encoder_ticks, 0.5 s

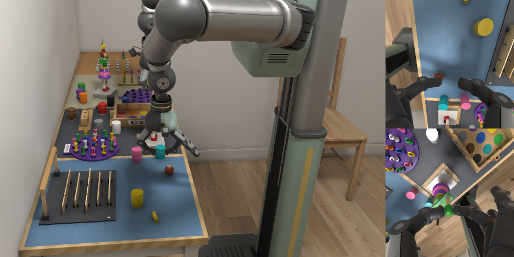R joints 114 29 -117 129 -67 10 -43, 380 -128 201, -6 -3 -100, -64 -77 6, 11, tips 0 -17 128, 23 78 145, 0 12 131, -23 78 145. L joints 103 35 -125 129 -62 -8 -4, 379 167 112, 0 0 -100, 100 -3 0, 24, tips 0 22 129, 23 -103 129, 0 -20 130, -23 -100 132. Torso joints 793. Base. Camera 479 1218 723, -16 -88 -44, -99 16 5
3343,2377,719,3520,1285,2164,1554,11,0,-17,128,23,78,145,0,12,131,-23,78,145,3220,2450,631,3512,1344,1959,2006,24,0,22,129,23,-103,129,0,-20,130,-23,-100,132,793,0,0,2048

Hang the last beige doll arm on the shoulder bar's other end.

3326,2372,711,3514,1290,2145,1552,0,0,-14,127,23,78,145,0,7,128,-23,78,145,3219,2450,631,3512,1344,1959,2006,24,0,22,129,23,-104,129,0,-20,130,-23,-103,128,793,0,0,2048
